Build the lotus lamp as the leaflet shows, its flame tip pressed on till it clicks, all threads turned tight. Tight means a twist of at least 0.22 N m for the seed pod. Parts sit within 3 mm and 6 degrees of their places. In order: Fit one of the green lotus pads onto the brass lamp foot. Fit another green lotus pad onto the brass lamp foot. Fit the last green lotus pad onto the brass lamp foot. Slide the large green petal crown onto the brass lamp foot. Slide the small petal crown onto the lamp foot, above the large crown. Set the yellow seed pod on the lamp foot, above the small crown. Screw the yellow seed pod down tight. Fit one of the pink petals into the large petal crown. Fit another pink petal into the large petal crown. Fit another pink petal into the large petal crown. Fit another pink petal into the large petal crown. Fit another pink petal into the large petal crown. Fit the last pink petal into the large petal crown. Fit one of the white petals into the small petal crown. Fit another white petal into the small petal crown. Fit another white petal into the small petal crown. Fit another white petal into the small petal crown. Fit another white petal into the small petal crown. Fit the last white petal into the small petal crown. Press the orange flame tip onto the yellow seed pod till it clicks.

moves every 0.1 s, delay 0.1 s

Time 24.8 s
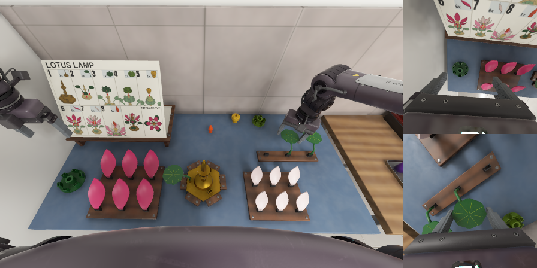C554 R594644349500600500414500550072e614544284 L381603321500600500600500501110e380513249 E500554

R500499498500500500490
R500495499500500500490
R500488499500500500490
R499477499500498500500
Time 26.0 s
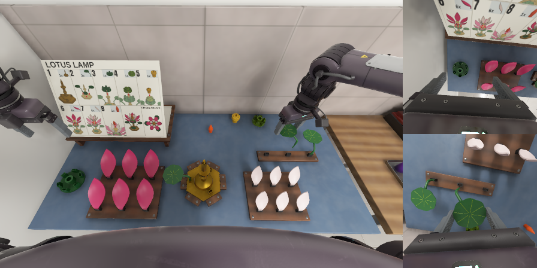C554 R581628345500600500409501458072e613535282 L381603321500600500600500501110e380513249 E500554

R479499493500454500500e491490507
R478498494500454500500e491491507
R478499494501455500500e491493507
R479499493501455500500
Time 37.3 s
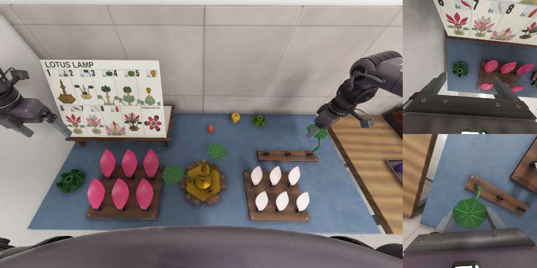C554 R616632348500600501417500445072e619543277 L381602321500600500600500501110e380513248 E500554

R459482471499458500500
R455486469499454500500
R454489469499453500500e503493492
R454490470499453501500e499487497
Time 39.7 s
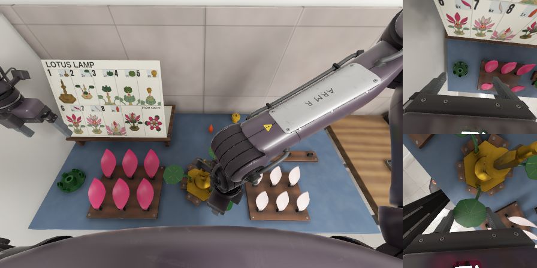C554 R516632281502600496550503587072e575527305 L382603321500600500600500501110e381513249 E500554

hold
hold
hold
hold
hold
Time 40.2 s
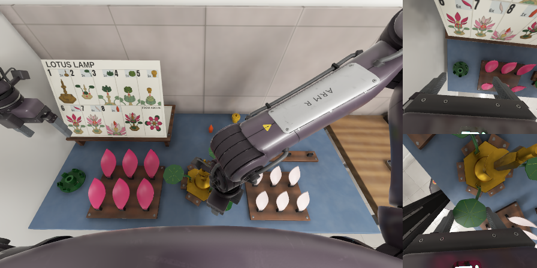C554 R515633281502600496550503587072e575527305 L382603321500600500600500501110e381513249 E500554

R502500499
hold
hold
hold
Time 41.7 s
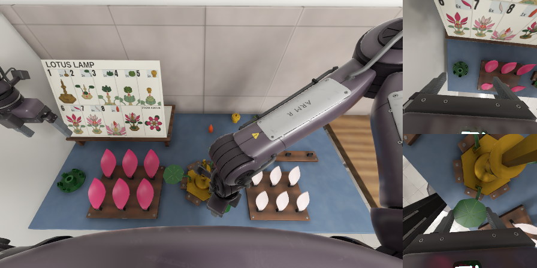C554 R516642281501600497551502586072e572533308 L382603321500600500600500501110e381513249 E500554

hold
R500500499500500500516
hold
hold
hold
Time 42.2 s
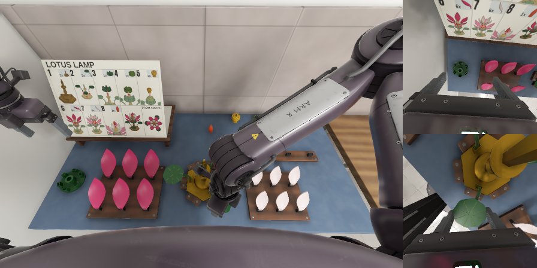C554 R516642281501600498551501586072e572533308 L382603321500600500600500501110e381513249 E500554

hold
R501500499
R501495500
R502487500
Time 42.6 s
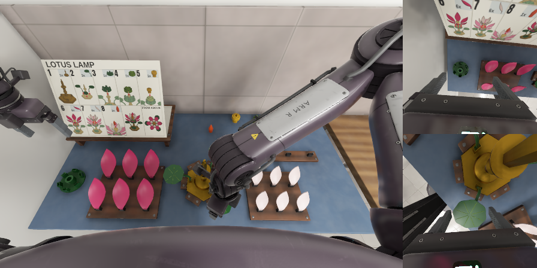C554 R516642281501600497551502586088e572533307 L382603321500600500600500501110e381513249 E500554

R508479504
R519474512
R531477521
R541485528500501500500
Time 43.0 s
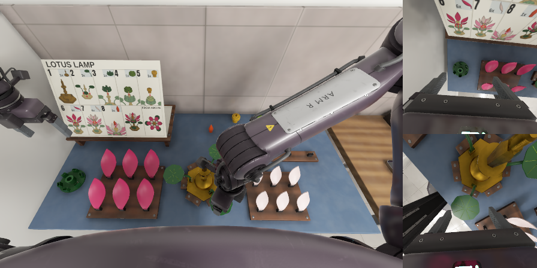C554 R521632285501600498551502586088e586526301 L382603321500600500600500501110e381513249 E500554

R546491531500506500500e549494468
R547494532500514499500
R546496533501520499500
R546498533502523500500
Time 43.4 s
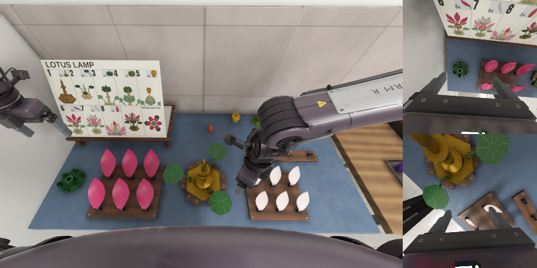C554 R540629300501600497563502578088e606526286 L381603321500600500600500501110e380513249 E500554

R547499533502525500500
R547500533501526499500
R546502531501525499500e513506484
R542504529501523499500
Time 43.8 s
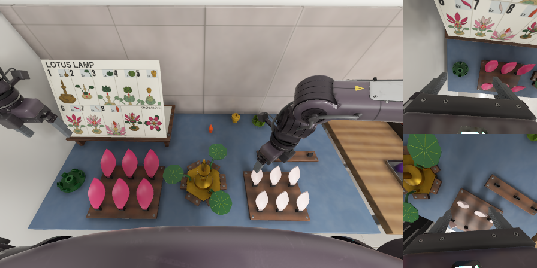C554 R558628313500600499585501553088e616530278 L381603321500600500600500501110e380513249 E500554

R534504524501519500500
R524504516501513500500e505511497
R514503508501507499500e503511500
R505501503
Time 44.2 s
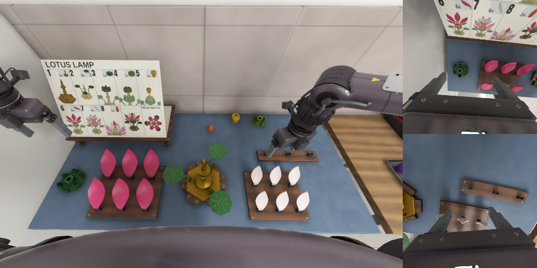C554 R573630324499600500597501526088e620533273 L381603321500600500600500501110e380513249 E500554

hold
hold
hold
R501500499
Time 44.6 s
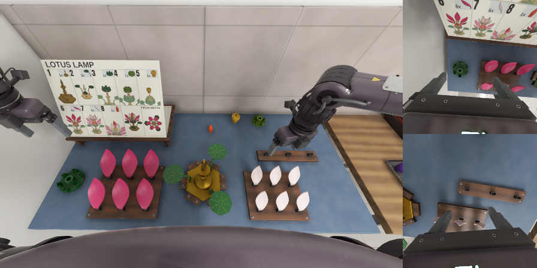C554 R574631325500600500597500524088e620535273 L381603321500600500600500501110e380513249 E500554

hold
L500499498
L498499497500499500500
L496499496
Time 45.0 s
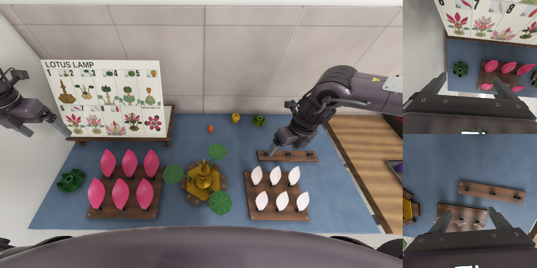C554 R574631325500600500597500524088e620535273 L381602321500600500600500501110e380513248 E500554

L495499495501498500500
L493499494501497500500
L491500492501496500500e499500495
L490500490501496500500e499500493
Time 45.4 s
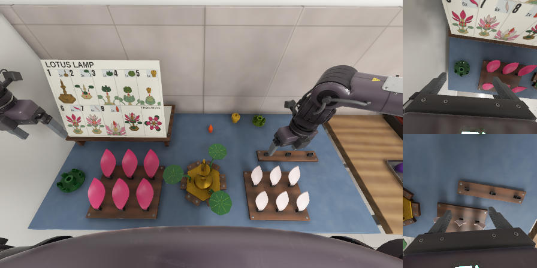C554 R574631325500600500597500524088e620535273 L378603319500600501600500506110e379514245 E500554

L489500489501496500500e497502491
L489501488501495500500e496504490
L488503487501494500500e496505489
L488504486501494499500
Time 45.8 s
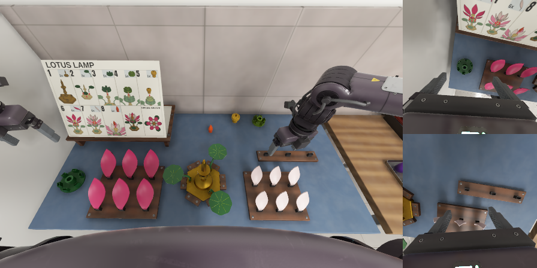C554 R574631325500600500597500524088e620535273 L372604314501600503599499513110e377516240 E500554

L489505485501494498500
L491507485501494498500
L493509485501494498500e495511487
L495511485501495498500e494515487
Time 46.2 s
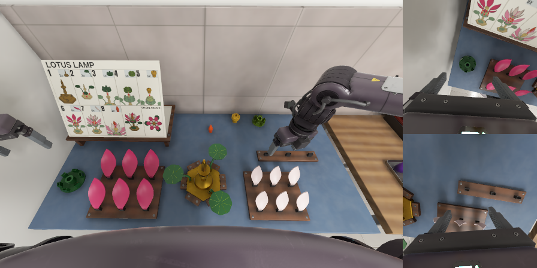C554 R574631325500600500597500524088e620535273 L368607309503600504598496521110e376519235 E500554

L497513486501495497500e494516488
L500514487500495497500e494517490
L503516488500496496500e494519492
L506517489500497496500e494521492
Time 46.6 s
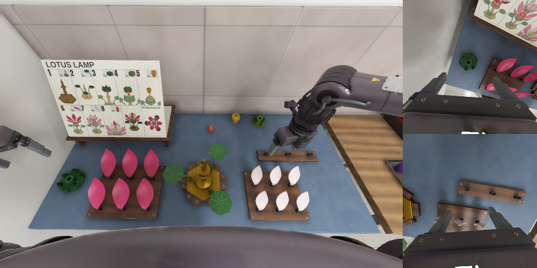C554 R574631325500600500597500524088e620535273 L368614303509599506595490529110e373527228 E500554

L509518492500497496500e494522494
L511518494500498496500e494523496
L514518496500499495500e495522499
L517517498500500496500e496521502
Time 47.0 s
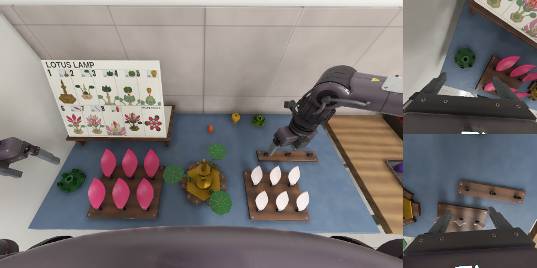C554 R574631325500600500597500524088e620535273 L372622301515599506593483532110e371536225 E500554

L519517500500501496500e496521503
L520516502500502497500e497520507
L521514503499503497500e496519508
L521512504499503498500e497518511
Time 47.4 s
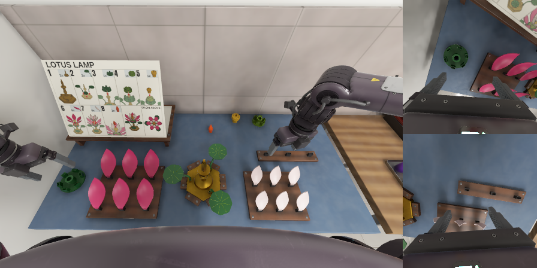C554 R574631325500600500597500524088e620535273 L381630302521598505593479530110e370545227 E500554

L521510506500504498500e498514512
L520509506500505499500e498512514
L519507507500505500500e499510515
L518505507500505501500e499508516
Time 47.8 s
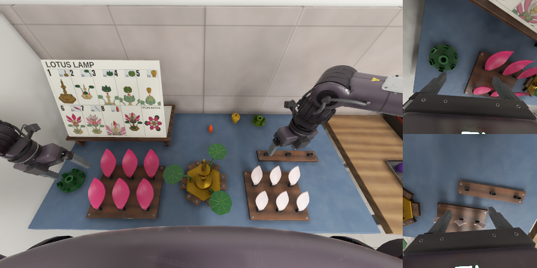C554 R574631325500600500597500524088e620535273 L389634305522597503595478523110e369550231 E500554

L516504506500505501500e500506516
L514502506500505502500e500504516
L511501506500505503500
L509500506500505503500
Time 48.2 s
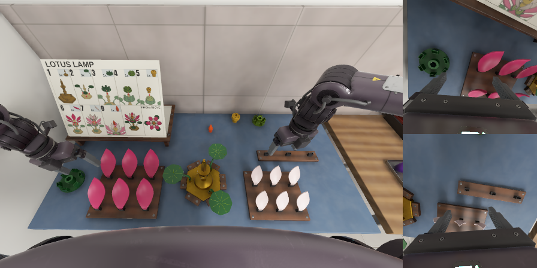C554 R574630325500600500597500524088e620534273 L395635308520598501597480517110e369551236 E500554

L507499505500505503500
L505497505500505504500e501498513
L503496505501505504500e500498511
L502497504501504504500e500499510
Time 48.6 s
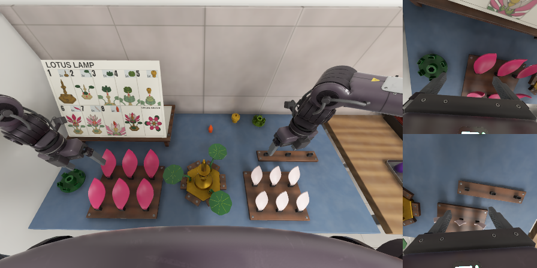C554 R574631325500600500597500524088e620535273 L397635311514599500599486508110e369552242 E500554

L500497503500503505500e501500509
L498495503500503505500
L498495502500502504500
L498495502501502504500
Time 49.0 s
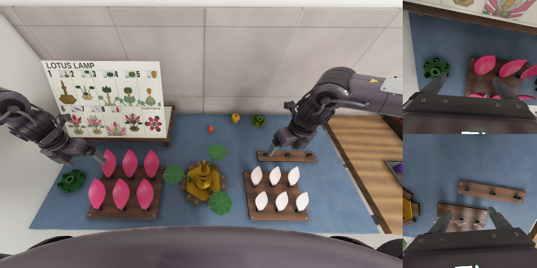C554 R574632325500600500597500524088e620535273 L397634313508600499600492504110e369552244 E500554

L497496502501502504500
L496496501500501503500
L497496500500501503500
L498497500
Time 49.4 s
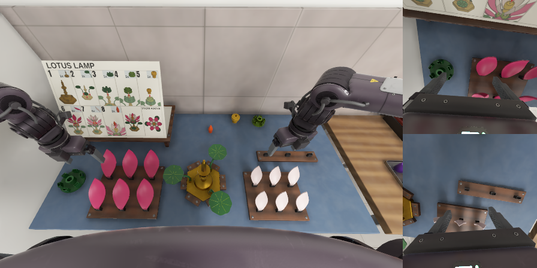C554 R574632325500600500597500524088e620535273 L395633314502600500600498501110e369552246 E500554

L498498500500501502500
L498498500
Le500496502
Re499500501 Le502478504
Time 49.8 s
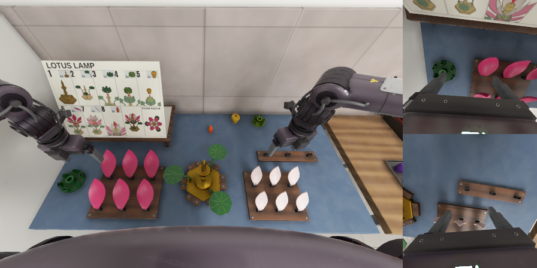C554 R574632325500600500597500524088e620535273 L394632314500600500600500501110e370551247 E500554

hold
hold
hold
L493499503501502501494
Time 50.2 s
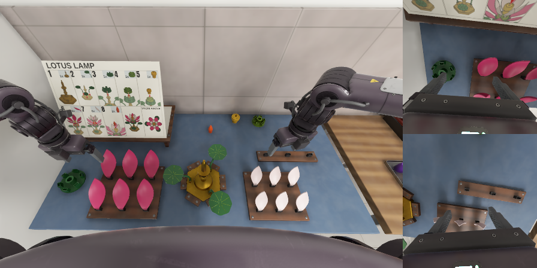C554 R574632325500600500597500524088e620535273 L394632314500600500600500501110e370546247 E500554

L486501510500505500500
L474502517500509500500e503497513
L463503518500514500500e502501511
R500499499 L458504502500520501500
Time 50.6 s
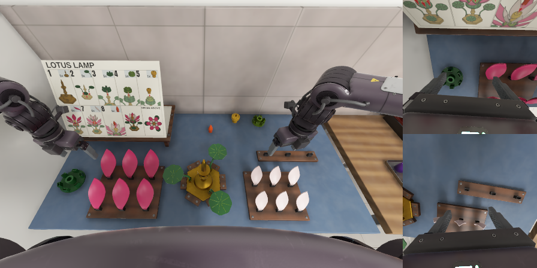C554 R574631325500600500597500524088e620534273 L385632320500600500599500490109e370545250 E500554

L458505482501523501500
L469507466501520501500
L482509459501515501500
L493512469500509501500e498513473
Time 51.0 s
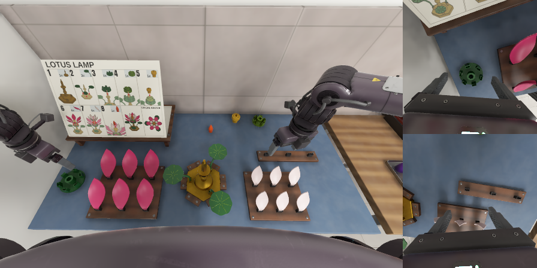C554 R574631325500600500597500524088e620535273 L370635311500600500592500460104e369551241 E500554

L498513483500504500500e499502489
L500508493499502500500e499497497
L501502498
hold
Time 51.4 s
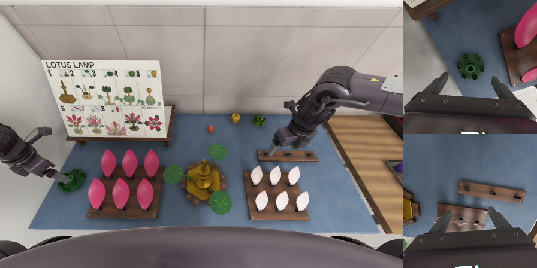C554 R574631325500600500597500524088e620535273 L369640304500600500589500454104e369554233 E500554

hold
hold
hold
hold
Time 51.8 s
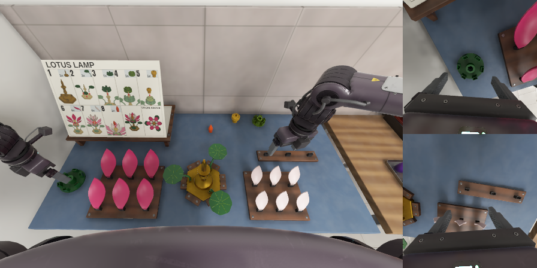C554 R574631325500600500597500524088e620535273 L369640304500600500589500454104e369554233 E500554

hold
hold
hold
L501498498
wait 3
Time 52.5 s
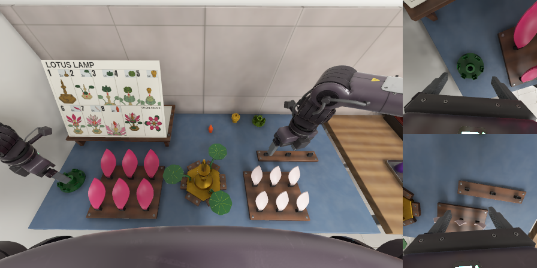C554 R574631325500600500597500524088e620535273 L369640304500600500589500454104e369554233 E500554

L502510499500501500500
L502521500500502500500
L501530500501502500500
L501535499501502500500
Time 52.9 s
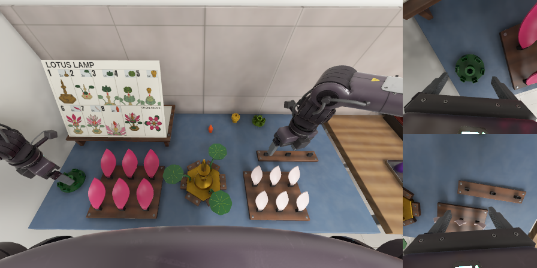C554 R574631325500600500597500524088e620535273 L369648304500600500588500452104e369554235 E500554

L501529499
L501518499
L501508499
hold
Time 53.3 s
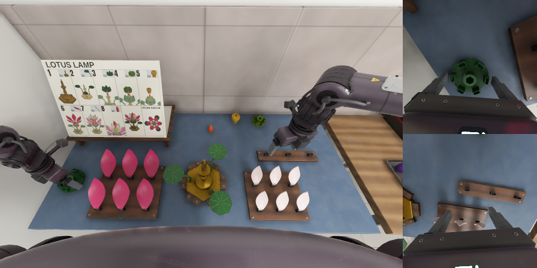C554 R574631325500600500597500524088e620535273 L369658304500600500587500451104e369553239 E500554

hold
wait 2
L501499499500500500460
L501499499500500500460
L501499499500500500460
